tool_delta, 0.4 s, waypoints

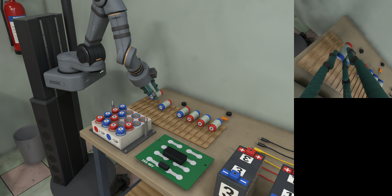R 31 488 982, 38 79 48, 55 -61 57, 38. Base. Camera 563, 0 46 89, 100 0 0

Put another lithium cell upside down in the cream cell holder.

R485498394539516531490 B500500500
